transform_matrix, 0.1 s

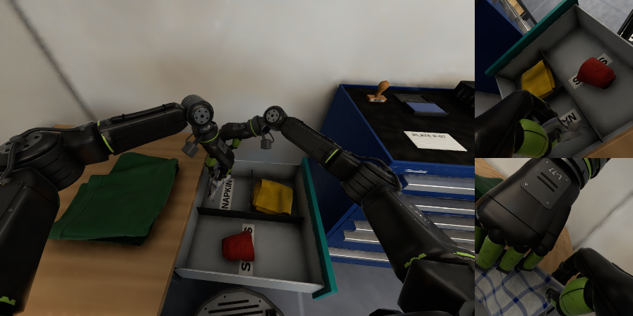R 579 -2 850, 8 37 -93, 19 91 38, 0, tips 15 43 122, 19 58 126, 4 57 125, -13 51 122, -28 52 109. L 470 33 852, 7 38 -92, 19 90 38, 0, tips 17 -46 122, 22 -60 125, 4 -60 125, -12 -55 122, -28 -57 109. Base. Head -6 46. Camera 104 -8 1303, 69 -7 -72, -10 -100 0
right matrix: -0.978 0.191 0.084 0.579 0.208 0.906 0.367 -0.002 -0.006 0.377 -0.926 0.850; gripper: 0.000; thumb: 0.015 0.043 0.122; index: 0.019 0.058 0.126; middle: 0.004 0.057 0.125; ring: -0.013 0.051 0.122; little: -0.028 0.052 0.109
left matrix: -0.980 0.188 0.071 0.470 0.201 0.904 0.377 0.033 0.006 0.384 -0.923 0.852; gripper: 0.000; thumb: 0.017 -0.046 0.122; index: 0.022 -0.060 0.125; middle: 0.004 -0.060 0.125; ring: -0.012 -0.055 0.122; little: -0.028 -0.057 0.109
base: 0.000 0.000 0.000
head: -0.099 0.800

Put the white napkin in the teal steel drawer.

right matrix: -0.978 0.188 0.090 0.578 0.208 0.889 0.408 0.001 -0.004 0.417 -0.909 0.837; thumb: 0.019 0.067 0.110; index: 0.020 0.039 0.119; middle: 0.005 0.048 0.121; little: -0.027 0.052 0.109
left matrix: -0.980 0.183 0.077 0.469 0.199 0.889 0.413 0.036 0.007 0.420 -0.908 0.840; thumb: 0.019 -0.067 0.111; index: 0.020 -0.043 0.119; middle: 0.004 -0.053 0.122; ring: -0.012 -0.056 0.122
head: -0.097 0.800
